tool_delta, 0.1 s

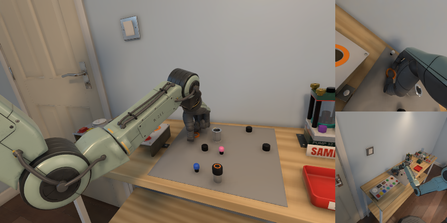R 63 335 598, 0 100 0, 42 0 91, 17, tips 22 30 129, 23 81 130, 8 51 86, -13 48 76. Camera 333, -4 35 93, 99 12 0

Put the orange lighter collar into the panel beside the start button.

R500500501500500500485t501503499i501496499m500500496r500500497
